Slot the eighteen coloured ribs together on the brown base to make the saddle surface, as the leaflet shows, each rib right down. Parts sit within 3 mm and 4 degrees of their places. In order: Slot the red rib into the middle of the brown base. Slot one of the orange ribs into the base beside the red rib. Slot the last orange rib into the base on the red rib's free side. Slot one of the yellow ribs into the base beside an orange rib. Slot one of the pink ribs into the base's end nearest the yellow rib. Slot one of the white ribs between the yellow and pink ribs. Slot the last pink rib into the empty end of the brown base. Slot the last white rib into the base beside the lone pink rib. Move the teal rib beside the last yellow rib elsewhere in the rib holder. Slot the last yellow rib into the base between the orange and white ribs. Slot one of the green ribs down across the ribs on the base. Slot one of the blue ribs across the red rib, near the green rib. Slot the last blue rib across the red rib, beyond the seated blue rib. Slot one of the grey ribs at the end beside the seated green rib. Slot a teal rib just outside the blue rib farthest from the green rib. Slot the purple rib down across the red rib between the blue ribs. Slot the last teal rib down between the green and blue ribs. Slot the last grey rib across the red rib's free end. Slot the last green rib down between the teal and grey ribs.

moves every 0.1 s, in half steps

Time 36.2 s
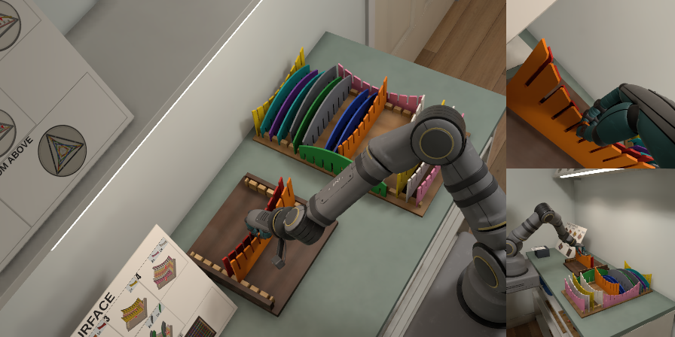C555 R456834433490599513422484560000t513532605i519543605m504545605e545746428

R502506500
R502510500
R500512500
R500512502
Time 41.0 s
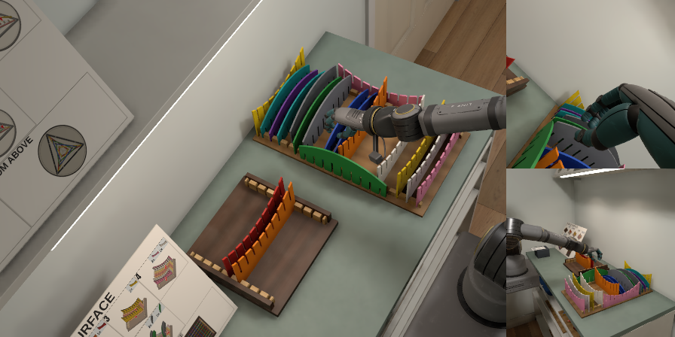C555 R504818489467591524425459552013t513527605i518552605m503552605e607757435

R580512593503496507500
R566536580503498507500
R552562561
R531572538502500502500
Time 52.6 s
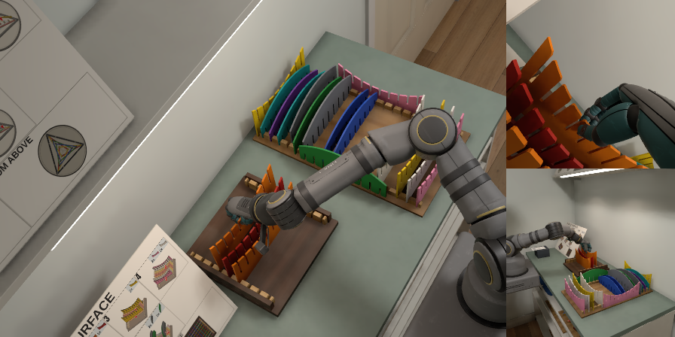C555 R446831440489598517418481554000t513534604i518546605m504547605e547769444

R500510500502500500500
R500508500
R499506496
R499504496
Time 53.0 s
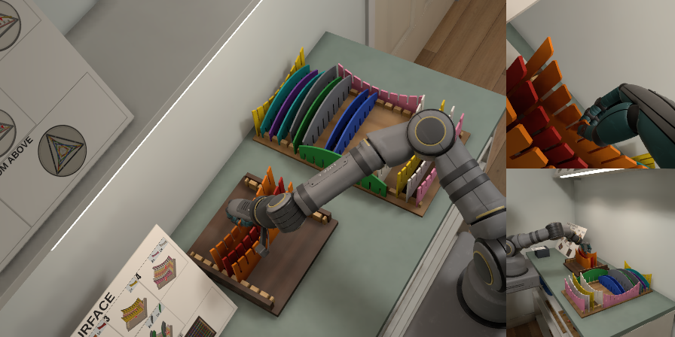C555 R446832440488598518418481553000t513534604i518546605m504547605e546769444

R500504500498500502500
R502504502495500503500
R501504504493500505500
R501504504
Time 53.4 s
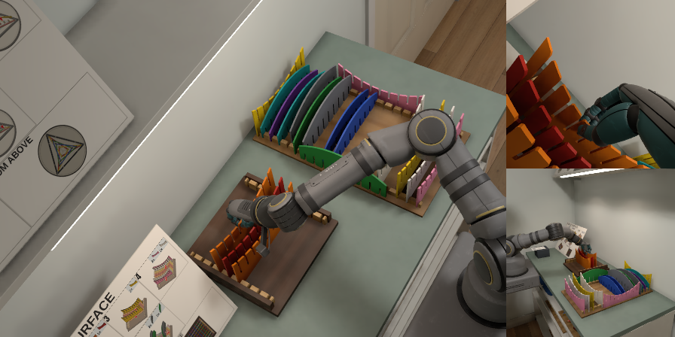C555 R446833440487598515418481554000t513534604i518546605m504547605e547770445

R503504503
hold
R502502500
hold
hold
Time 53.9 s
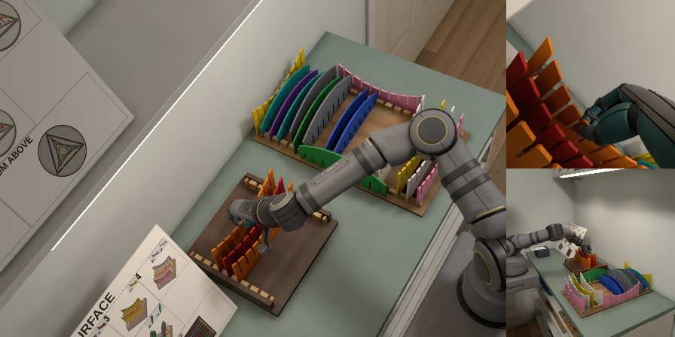C555 R446834440486598514418481554000t513534604i518546605m504547605e547771445

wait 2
R500504500
R500508500
R500512500t501509497i499493497m500497499
R502512502
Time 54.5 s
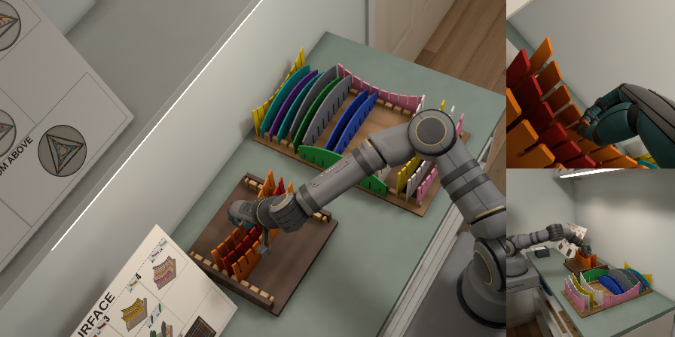C555 R446835440486598514418481554000t513534604i518546605m504547605e547771445

R500512502495500495500
R500510502492500488500
R498508502489500485500
R497506503491500486500t501508497i500495498m500498499
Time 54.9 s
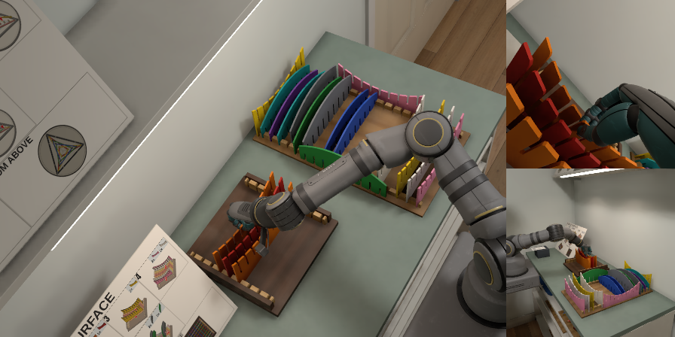C555 R446837440492599511417487555000t513533604i517545605m503546605e545772445

R497504503492500490500t500503499i500498499m500499500
R497502503t500499500i500501500m500501500
R497498503t500499500i500501500m500502500
Rt500498500i500502500m500502500
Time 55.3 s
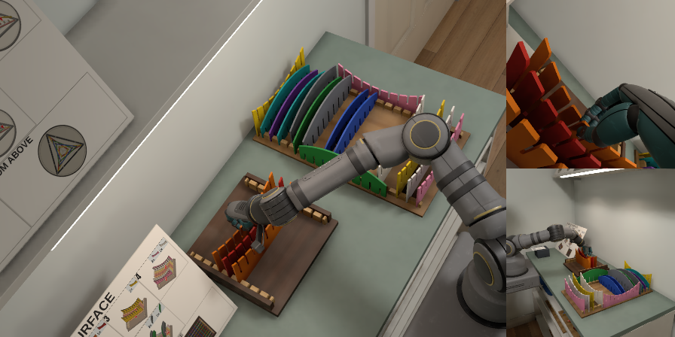C555 R445838441496600507417493555003t513532604i517547605m503547605e544772444

Rt500498500i500503500m500503500
Rt500497500i500503500m500503500
Rt500497500
Ri500502500m500502500
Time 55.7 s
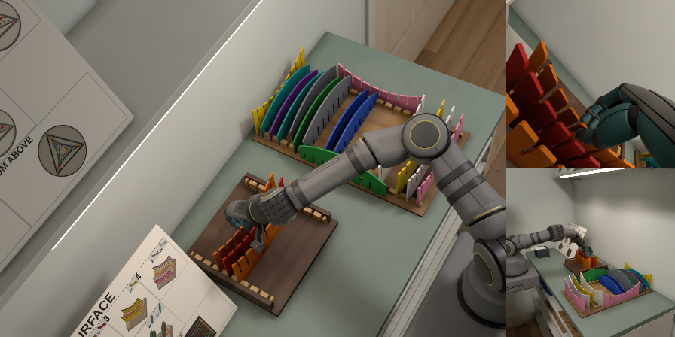C555 R445838441496600507417493555009t512529604i517550605m503551605e544772444

Rt500498500
hold
hold
R502482500
R502460500e506488499
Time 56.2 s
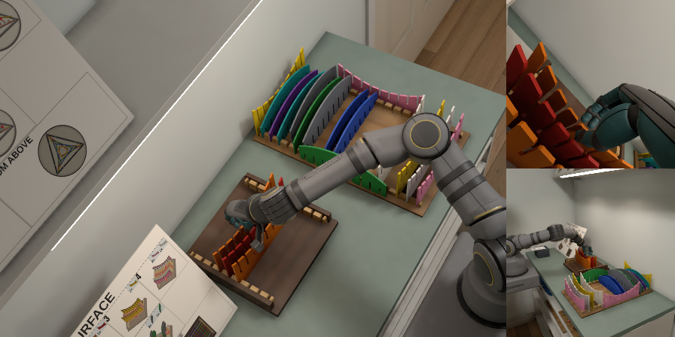C555 R445836441496600507417493555012t512527604i517551605m503552605e544772444

R503432503i500501500e513476499
R507414504e519468498
R526412512e536460502
R551424521e557462509
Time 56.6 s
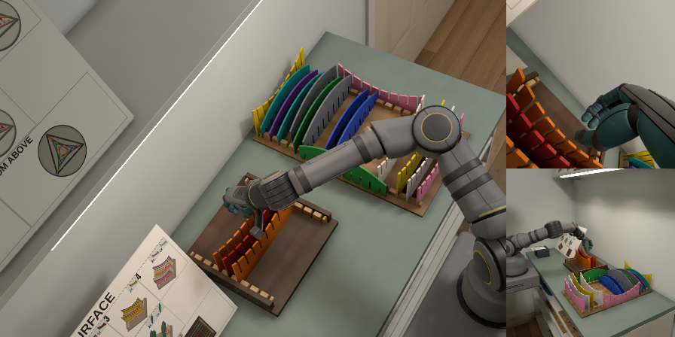C555 R448823442496600507417492555012t512527604i517552605m503552605e548767444

R579452532
R597476542498500500500
R612492547
R620498551e625490511
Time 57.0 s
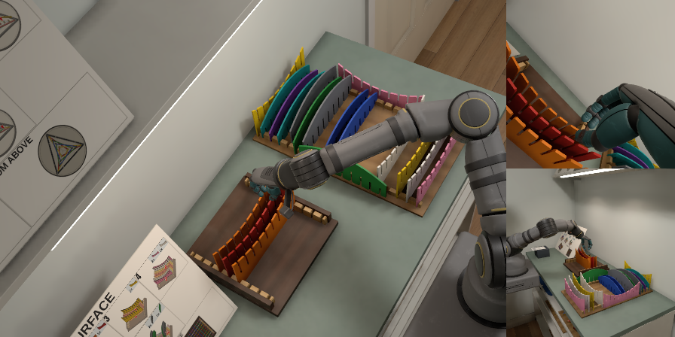C555 R465818449496600507417492555012t512527604i517552605m503552605e564761447

R624500552e628498504
R624500552498500500500e628504494
R624502552e629508481
R624502552496500499500e629512471
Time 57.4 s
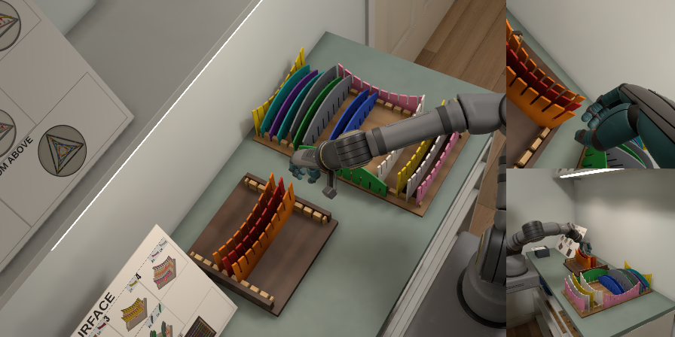C555 R486818458495600506417493555012t512527604i517552605m503552605e587761446

R624500552e623518464
R624500552e616524456
R624500552e610530449
R623500554498500500500
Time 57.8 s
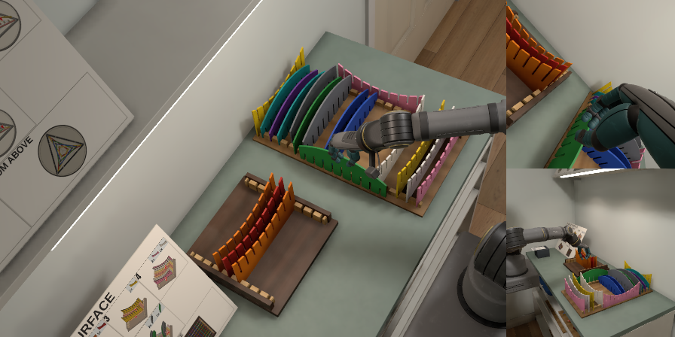C555 R508818467495600505417493555012t512527604i517552605m503552605e608765439

R621500553
R621500553496500499500
R622500552e571546438
R622502552e562550440
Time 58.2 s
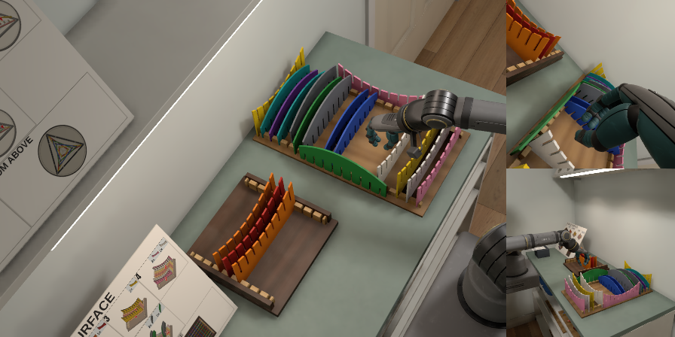C555 R530818477495600504417494555012t512527604i517552605m503552605e623772428

R616508550e551548446
R605518546e539542453
R580544536498500498500e528542467
R558568525
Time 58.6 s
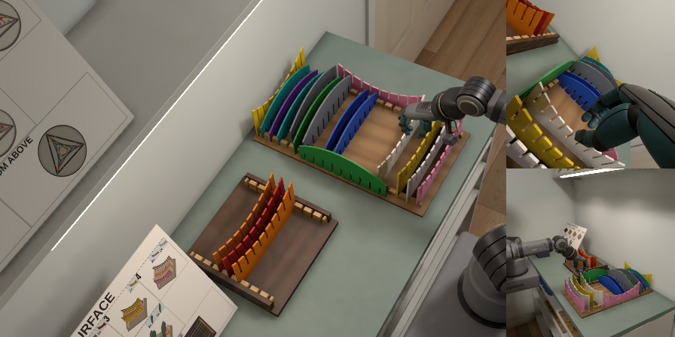C555 R547823484495600503417494555012t512527604i517552605m503552605e631780420

R530574513
R513562507
R502538502
hold
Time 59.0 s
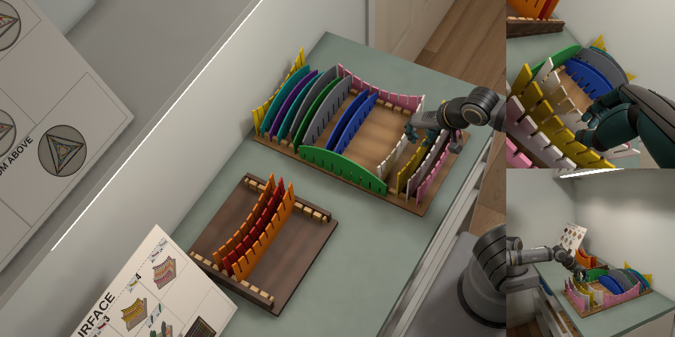C555 R550833485496600503417495555012t512527604i517552605m503552605e633785419

hold
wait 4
R496500499
hold
hold
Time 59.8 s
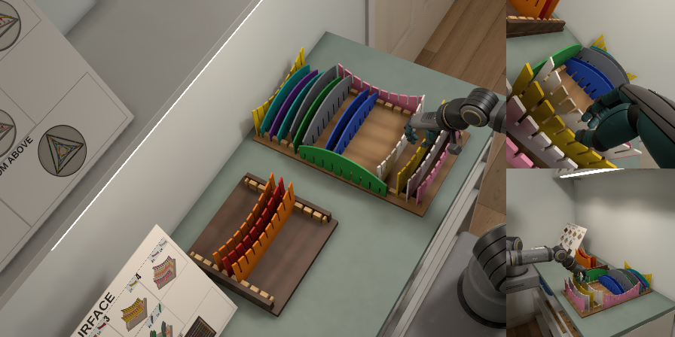C555 R550833485496600503417495555012t512527604i517552605m503552605e633785419

R498500502
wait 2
R498512500
R500526500
R498538500e502522500
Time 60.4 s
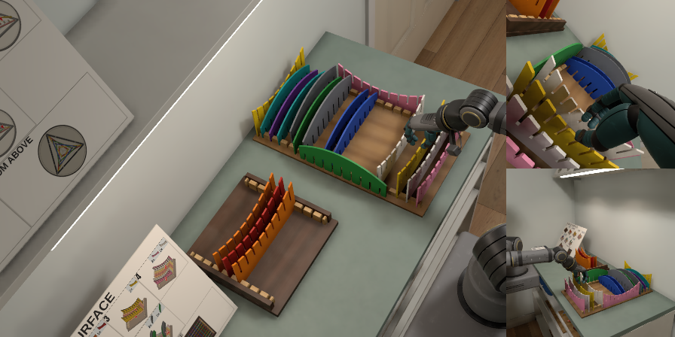C555 R550835485496600503417495555012t512527604i517552605m503552605e632785419

R498540502e499524504
R498536502e502518500
R500528500
hold
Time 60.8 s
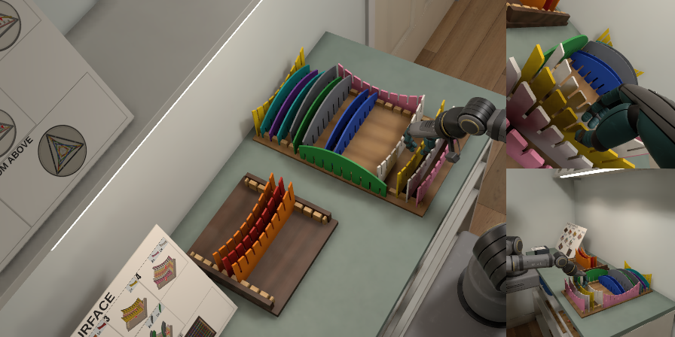C555 R550841485496600503417495555012t512527604i517552605m503552605e632789419

hold
hold
R498500502t500502500m500498500
Rt500505500i500497500m500496500
hold
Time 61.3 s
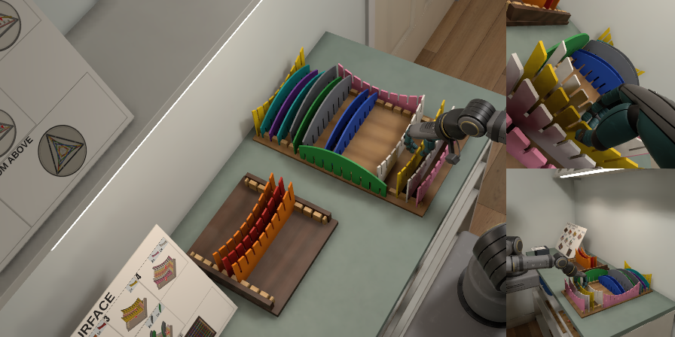C555 R550842485496600503417495555010t512529604i517551605m503550605e632789419

Rt500504500m500496500
Rt500504500i500497500m500496500
Rt500504500m500496500
Rt500499500i500497500m500501500
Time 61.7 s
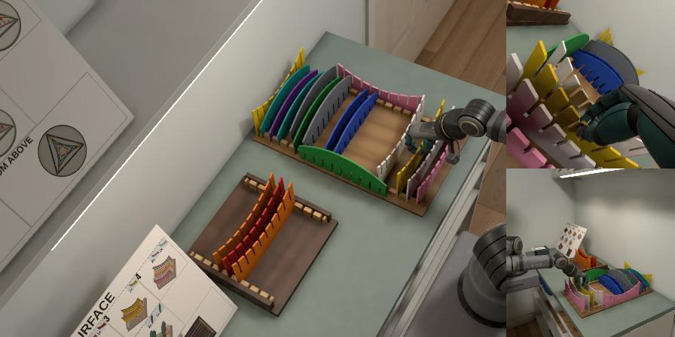C555 R550842485496600503417495555002t512532605i517548605m503546605e632789419

Ri500497501m500501500
Ri500496501
Ri500495500
Rt501505498i500497498m500498499
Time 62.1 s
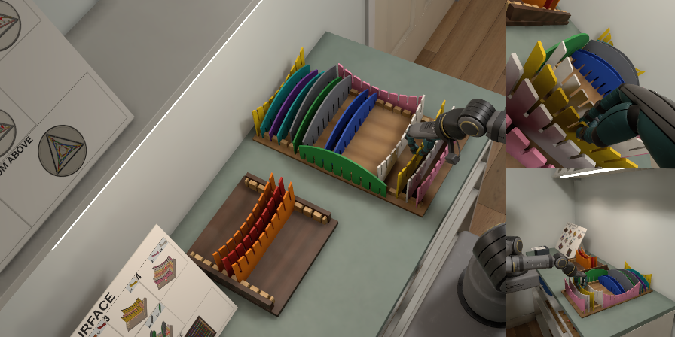C555 R550842485496600503417495555003t512530605i517545606m503547605e632789419

Rt501510497i500496497m500497499
Rt501513496i500495497m500496499
hold
Ri499493497m500497499
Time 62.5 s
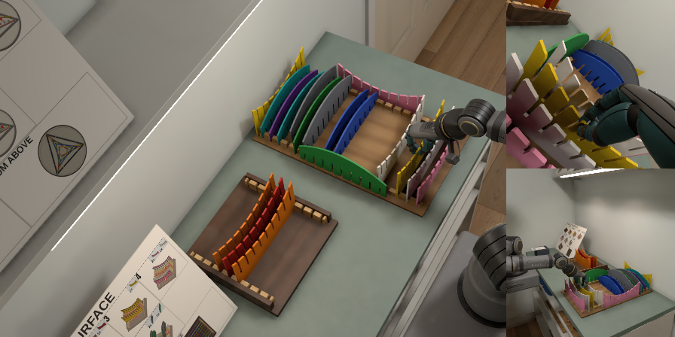C555 R550842485496600503417495555000t513534604i518546606m503546605e632789419

Rm501496498
hold
hold
R498484500502500498500
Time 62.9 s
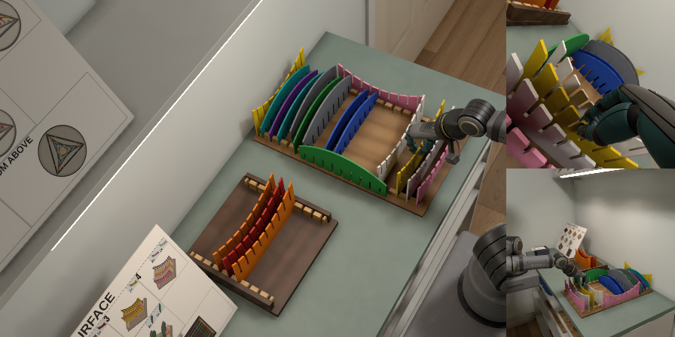C555 R550842485496600503417495555000t513534604i517546606m504546605e632789419

R498466500505500497500
R498440500505500497500
R498420500
R498398500502500498500e499464494
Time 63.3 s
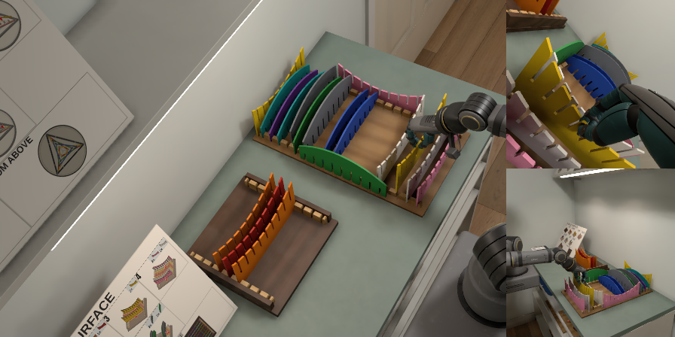C555 R550833485497600505417495555000t513534604i517546606m504546605e633784418

R498382500e497462495
R494376499e494464501
R486382497e488460508
R464402488e482458516
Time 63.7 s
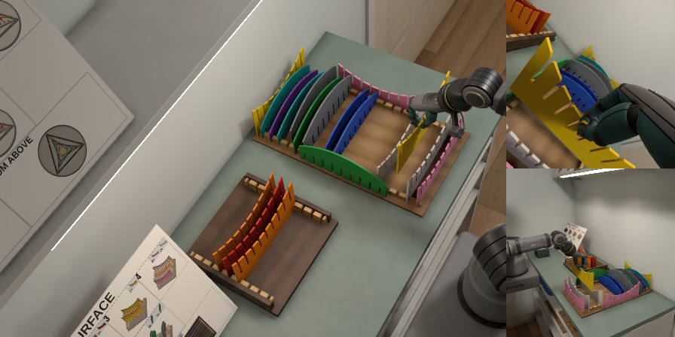C555 R549812485498600506417495555000t513534604i517546606m504546605e631777418

R437426478e474454525
R411458468e464452535
R392482462e454450541
R380496457e445450545
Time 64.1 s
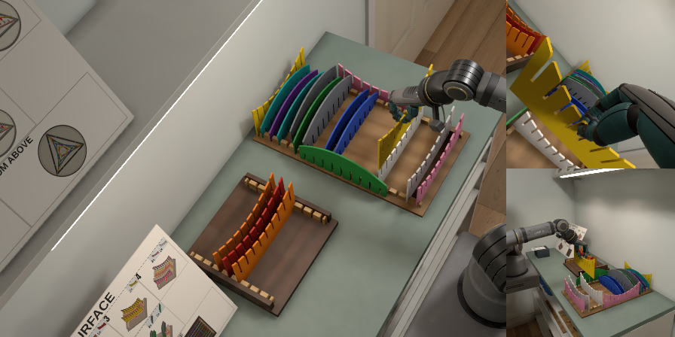C555 R536803480498600506417495555000t513534604i517546606m504546605e626769424

R377502456e434448549
R375504456502502500500e424448549
R375504456
R373502453t501509497i500493497m500495497
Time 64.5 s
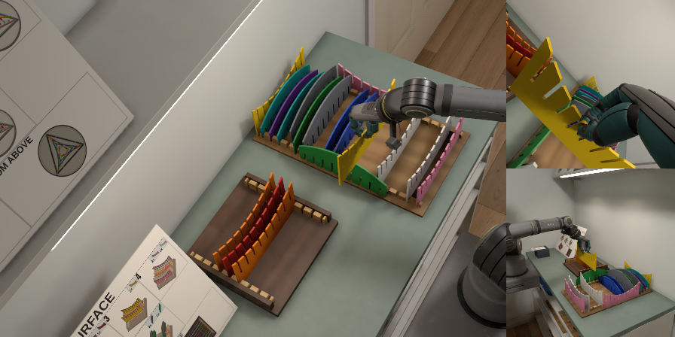C555 R514803472499600506417495556000t513534604i517546606m504546605e613759432

R373500453
R373502453e392462535
R375502454e389470531
R375502456e384478525
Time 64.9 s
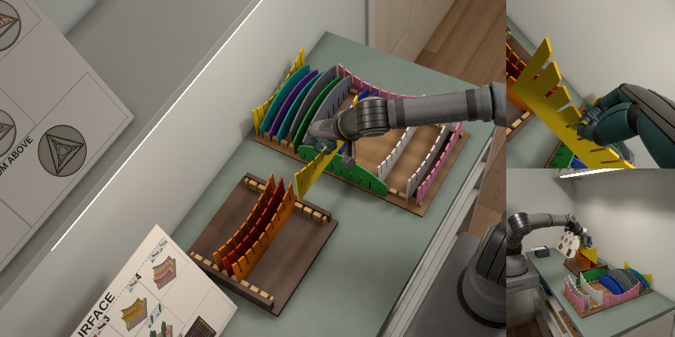C555 R492804463499600506417495556000t513533604i517545605m504545604e594752439

R375502456e380484516
R375502456e377492510
R375502454500502502500e376502505
R375502454e377510499
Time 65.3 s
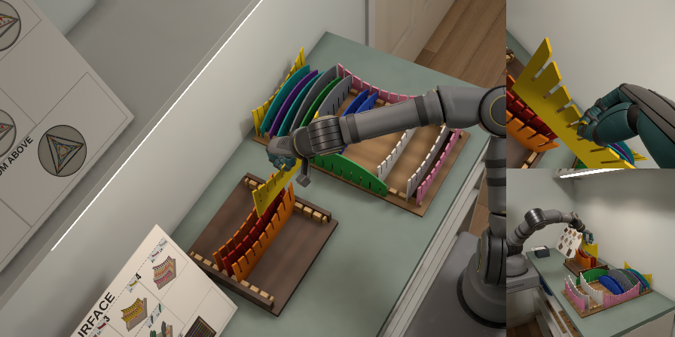C555 R470804455499600506417495556000t513533604i517545605m504545604e572750441

R377504456e379518492
R390504461e390522486
R407504467e407524484
R424506473e424524483
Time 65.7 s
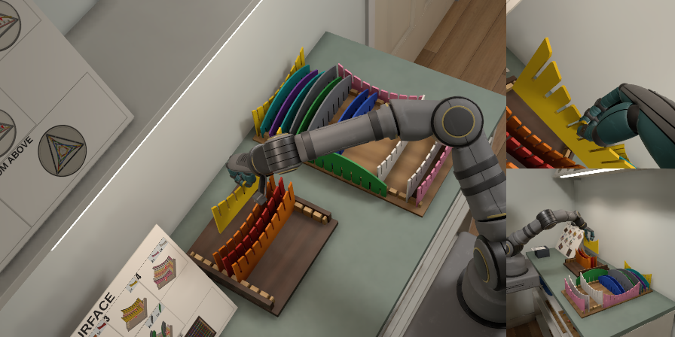C555 R450805448498600506418495557000t513533604i517545605m504545604e553753439

R437510480e436524484
R452518485e451522489
R467524491
R483520494
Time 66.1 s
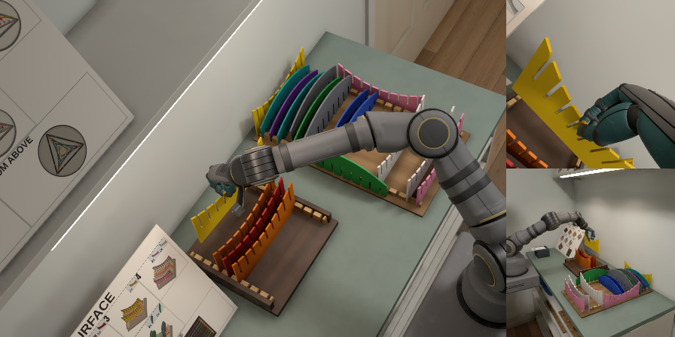C555 R441807444498600506418495557000t513533604i517545605m504545604e543757436

R494510499
hold
Ri500494498
hold
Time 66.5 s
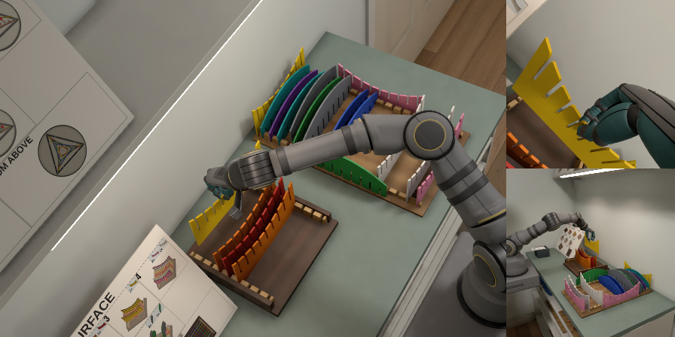C555 R440809444498600506418495557000t513533604i518546605m504545604e542758436

hold
hold
hold
R504498501
hold
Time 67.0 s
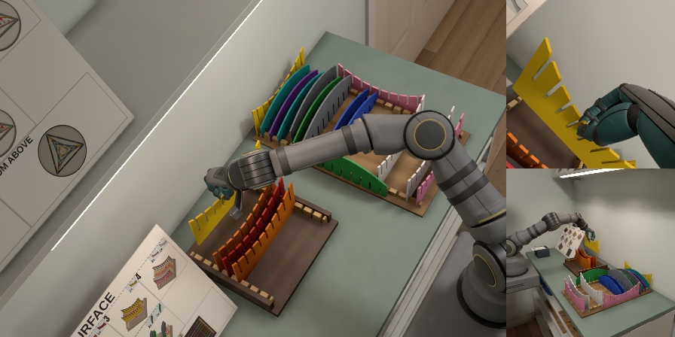C555 R440809444498600506418495556000t513533604i518546606m504545604e542758436

hold
hold
hold
R500514502501496496500
R500530502501492494500
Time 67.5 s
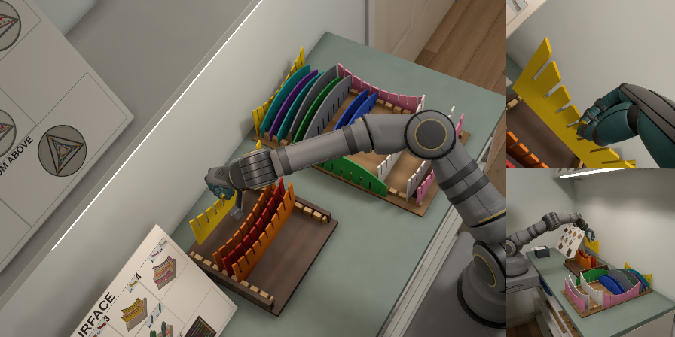C555 R440809444498600506417495556000t513533604i518546606m504545604e542758436

R500548500501490494500
R500558500501492494500
R500570500501494496500e492528510
R500578500e490532510
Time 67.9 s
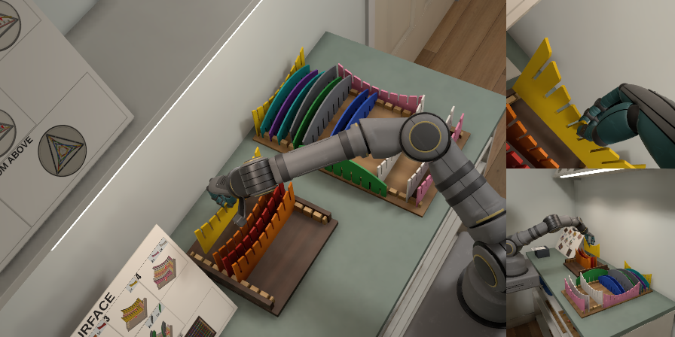C555 R440819444502600507414498552000t513533604i518546606m504545604e541761437

R502574500e492530510
R502560500
R502536500
hold
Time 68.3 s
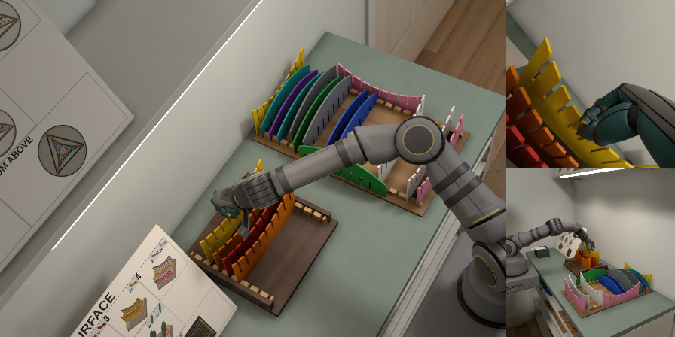C555 R440830444502600507414498551000t513533604i518546606m504545604e539766439

hold
hold
R500500500
R500504500
R500508502
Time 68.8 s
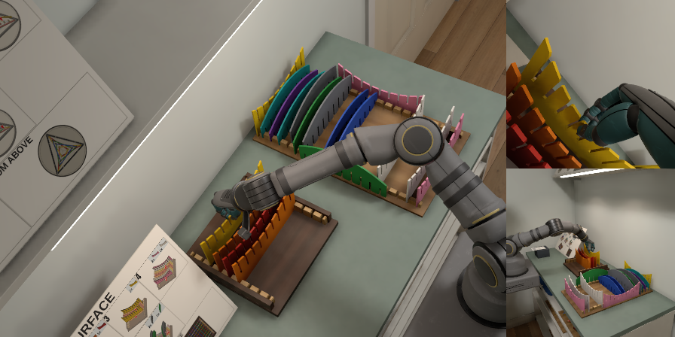C555 R440831444502600507414498551000t513533604i518546606m504545604e539766439

R500510502
R500510502
R500508500
R500508500502500498500
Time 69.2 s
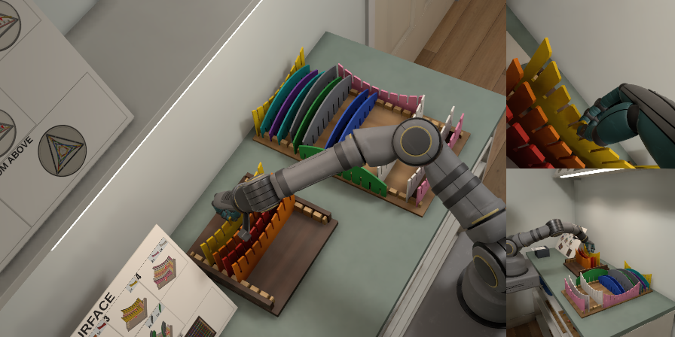C555 R440833444502600507414498551000t513533604i518546606m504545604e539767439

R500506498
R499504496500500500500
R498502498498500502500
R500504500495500503500
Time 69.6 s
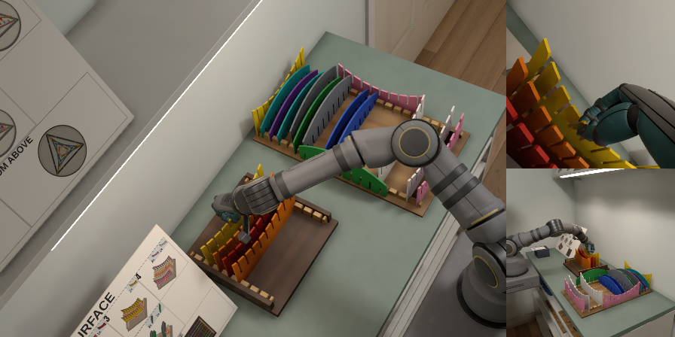C555 R440834443502600507414498551000t513533604i518546606m504545604e538767438

R501504504495500503500
R501506504495500503500
R503504503
hold
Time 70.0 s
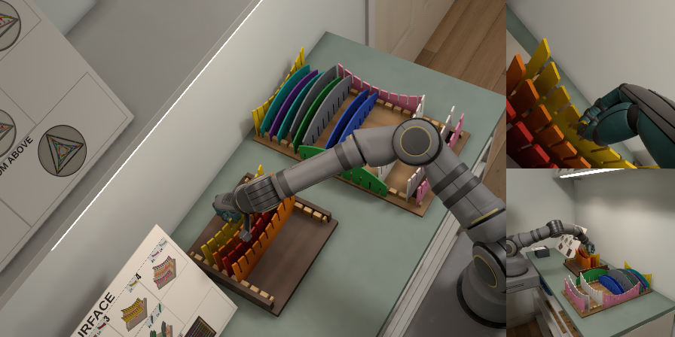C555 R440835444501600505414498551000t513533604i518546606m504545604e539768439

R504502501
hold
R500502502
hold
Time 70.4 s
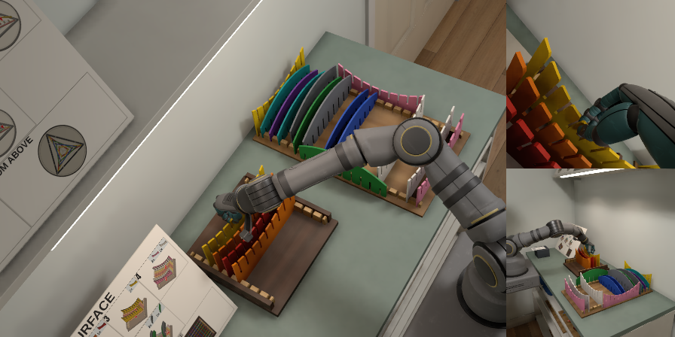C555 R440835444500600505414498551000t513533604i518546606m504545604e539768440

hold
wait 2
R502502500
R500508500
R500512500
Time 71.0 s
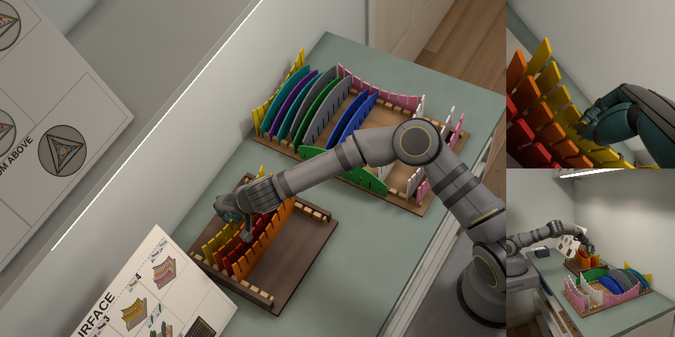C555 R440836444500600505414498551000t513533604i518546606m504545604e539768440

R500512500
R502512500
R502512500
R500510500497500495500
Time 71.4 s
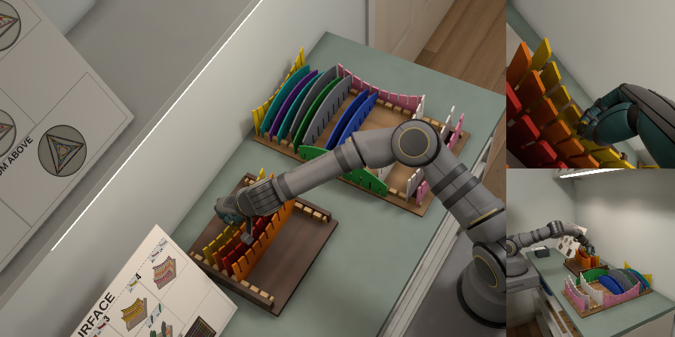C555 R440839444501600505414498551000t513533604i518546606m504545604e539769440

R498508502492500490500
R497506503489500485500
R498506502489500485500t500508498i499496499m500496498
R498504502t500503499i500499499m500499499
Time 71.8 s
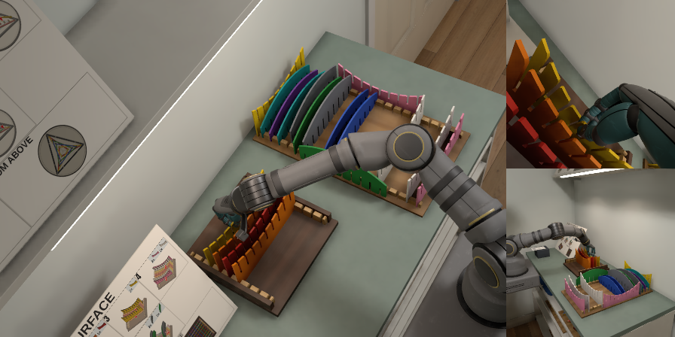C555 R440840444509600499414508551000t513533604i518546606m504545604e536772439

R496502501497500495500t500499500i500501500m500501500
Rm500501500
R498500502t500498500i500502500m500502500
Rt500498500i500503500m500503500
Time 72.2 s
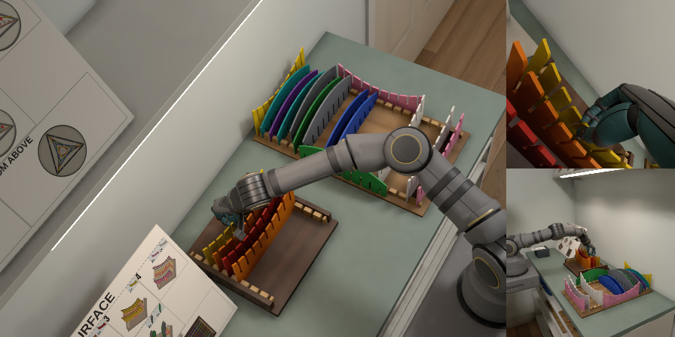C555 R439840444510599498414509551004t513530605i518548606m504547604e535773438

Rt500496499i500504500m500504500
hold
Ri500503500
Rt500499501m500501501
R502496500i500501500m500501501
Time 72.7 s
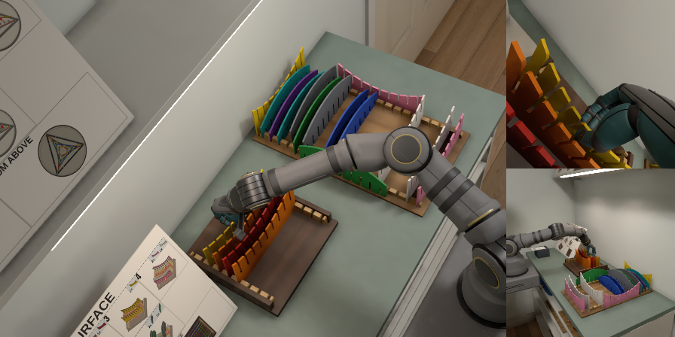C555 R439840444510599498415509551012t512527604i518552606m504551605e535773438

R502480500
R500460500m500501500
R500430500e509478498
R503410505500502500500e513470497
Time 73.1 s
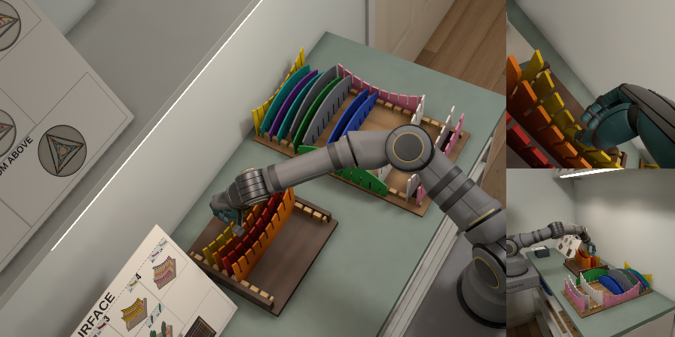C555 R439834444510600498414509551012t512527605i518552606m504552605e536770438

R517404516500508500500e523462499
R534414530500514500500e536458504
R557440547500524502500e550460513
R574468564502532502500e562462518
